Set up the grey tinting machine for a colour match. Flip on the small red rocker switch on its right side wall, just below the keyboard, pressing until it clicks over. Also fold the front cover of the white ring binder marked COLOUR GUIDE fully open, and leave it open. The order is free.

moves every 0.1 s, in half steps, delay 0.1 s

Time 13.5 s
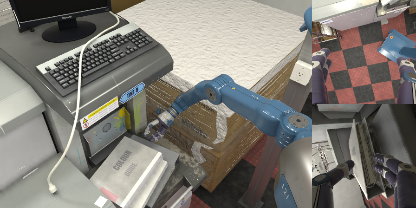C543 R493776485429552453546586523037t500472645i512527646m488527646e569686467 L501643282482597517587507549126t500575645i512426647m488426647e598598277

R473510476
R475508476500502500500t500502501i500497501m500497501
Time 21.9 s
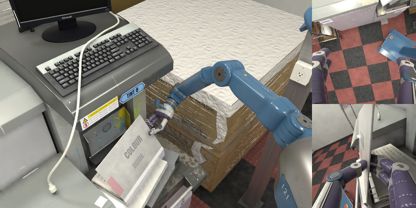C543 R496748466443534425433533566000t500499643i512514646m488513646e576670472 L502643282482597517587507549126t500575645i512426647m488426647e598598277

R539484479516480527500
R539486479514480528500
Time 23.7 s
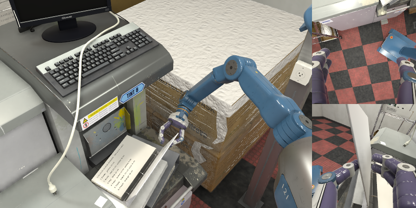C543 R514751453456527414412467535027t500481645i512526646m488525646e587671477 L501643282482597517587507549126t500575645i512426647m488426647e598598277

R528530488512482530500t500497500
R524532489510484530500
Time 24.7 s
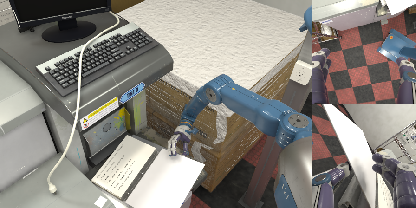C543 R524768449469520407438421503033t500473646i512524646m488524646e568688466 L502643282482597517587507549126t500575645i512426647m488426647e598598277

R512514500505492521500t500502500
R510510499504494517500
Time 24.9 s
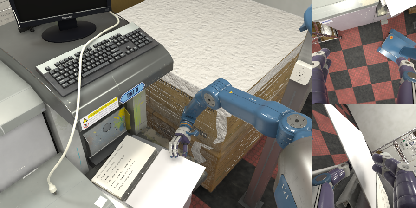C543 R525770449470520407444417500033t500474646i512524646m488524646e567691465 L501643282482597517587507549126t500575645i512426647m488426647e598598277

R508508499504496513500t500502500
R508506499505496511500t500501500
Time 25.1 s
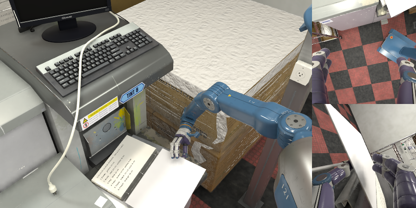C543 R526772449472519406451413497032t500475646i512524646m488524646e566694463 L501643282482597517587507549126t500575645i512426647m488426647e598598277

R506502499503498508500t500499500
R506498499t500499500
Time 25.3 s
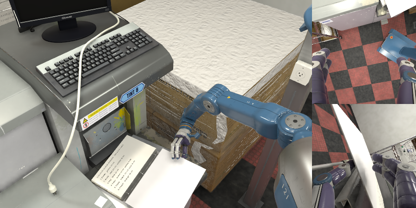C543 R526774449473519406455411495031t500476646i512524646m488524646e566696463 L501643282482597517587507549126t500575645i512426647m488426647e598598277

hold
hold
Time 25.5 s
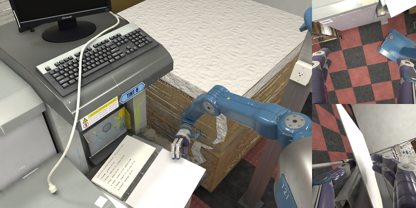C543 R526774449473518406457410495032t500475646i512524646m488524646e566697462 L501643282482597517587507549126t500575645i512426647m488426647e598598277

R514488512t500488500i500512500m500512500
R526478528502498498500t500476500i500524500m500524500
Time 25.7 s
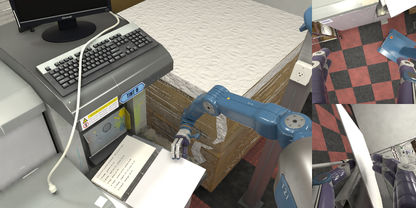C543 R526774449473518406457410495032t500475646i512524646m488524646e566697462 L501643282482597517587507549126t500575645i512426647m488426647e598598277

R538462546508494497500t500468500i500534500m500533500
R543444553513488494500t500464500i500537500m500537500
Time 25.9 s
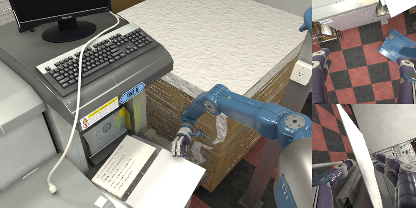C543 R528772452473519405456410495053t500464646i512534647m488534647e568696464 L501643282482597517587507549126t500575645i512426647m488426647e598598277

R542426546520482491500t500474500i500529499m500529499
R537412536524476489500t500486500i500516499
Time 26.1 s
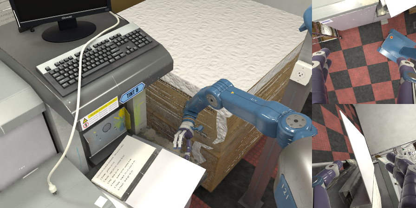C543 R532768457477523405455411489099t500442647i512558648m488557648e571690468 L501643282482597517587507549126t500575645i512426647m488426647e598598277

R529414522520478491500t500493499i500506499
R524424514515484494500t500495499
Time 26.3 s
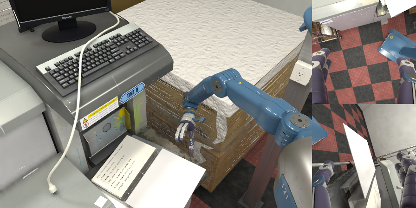C543 R535760461485531406454414479126t500428647i512573647m488572647e577680473 L501643282482597517587507549126t500575645i512426647m488426647e598598277

R519438507507490495500t500498499
R516452502
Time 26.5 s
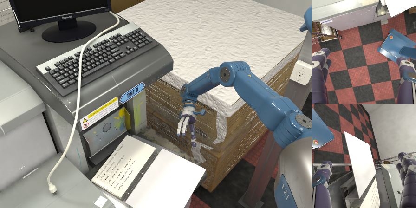C543 R537754463492537407453416471126t500425646i512574647m488574646e584673476 L502643282482597517587507549126t500575645i512426647m488426647e598598277

R512470498
R510482497500500500500
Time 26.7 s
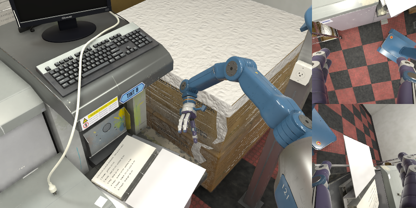C543 R538749463494538408453417469126t500425646i512574646m488574646e589671478 L502643282482597517587507549126t500575645i512426647m488426647e598598277

R510488497
hold
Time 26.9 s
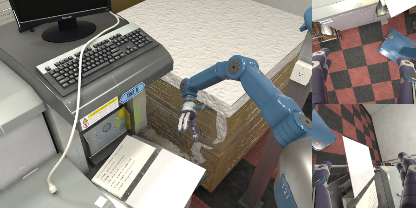C543 R538749463494538408453417469126t500425646i512574646m488574646e590671478 L502643282482597517587507549126t500575645i512426647m488426647e598598277

hold
hold
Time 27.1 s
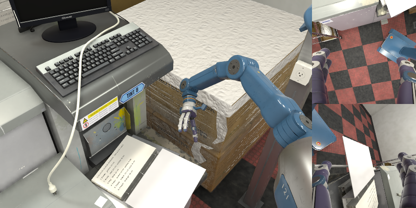C543 R538749463494538408453417469126t500425646i512574646m488574646e590671478 L501643282482597517587507549126t500575645i512426647m488426647e598598277

hold
hold
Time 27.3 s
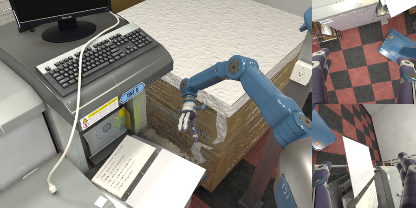C543 R538749463494537407453417469126t500425646i512574646m488574646e590671478 L502643282482597517587507549126t500575645i512426647m488426647e598598277

hold
hold
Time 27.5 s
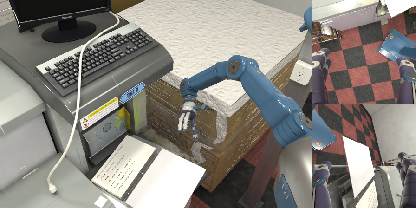C543 R538749463494537407453417469126t500425646i512574646m488574646e590671478 L501643282482597517587507549126t500575645i512426647m488426647e598598277

hold
hold
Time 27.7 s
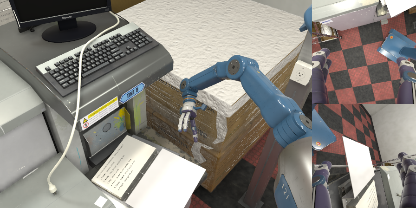C543 R538749463494537407453417469126t500425646i512574646m488574646e590671478 L501643282482597517587507549126t500575645i512426647m488426647e598598277

hold
hold
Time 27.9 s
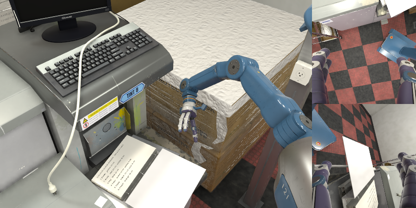C543 R538749463494537407453417469126t500425646i512574646m488574646e590671478 L502643282482597517587507549126t500575645i512426647m488426647e598598277

hold
hold
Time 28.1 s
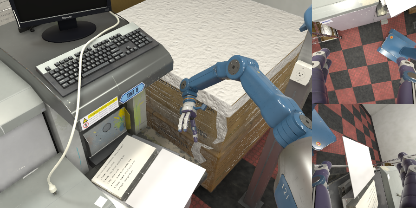C543 R538749463494537407453417469126t500425646i512574646m488574646e590671478 L501643282482597517587507549126t500575645i512426647m488426647e598598277

hold
hold
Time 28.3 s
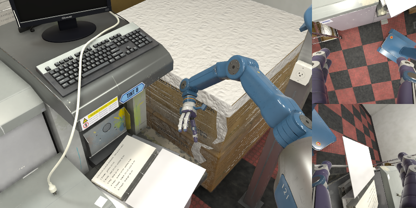C543 R538749463494537407453417469126t500425646i512574646m488574646e590671478 L501643282482597517587507549126t500575645i512426647m488426647e598598277

done
